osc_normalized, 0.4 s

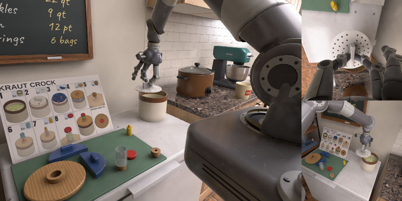R 736 -101 236, 10 2 -99, 98 17 11, 6, tips 0 -14 175, 30 95 176, 0 15 177, -30 95 176. Camera -83 398 472, 80 -50 -34, -52 -85 5

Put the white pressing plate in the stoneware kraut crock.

[0.018, -0.031, -0.002, 0.005, 0.008, 0.015, 1.00, 0.000, 0.000, 0.000, 0.000, 0.000, 0.000, 0.000, 0.000, 0.000, 0.000, 0.000, 0.000]
